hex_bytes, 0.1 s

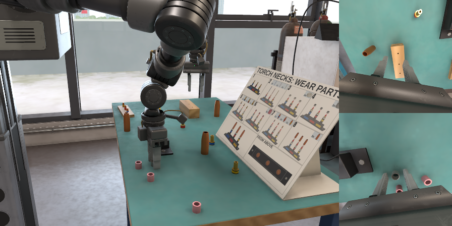R -42 399 754, 1 100 0, 34 0 -94, 42. L 118 282 1214, 1 100 0, -99 1 10, 42. Base. Camera 414, 0 31 95, 100 -1 0

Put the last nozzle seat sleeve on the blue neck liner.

800800800800800800DBA8008008008008008009F1800800800
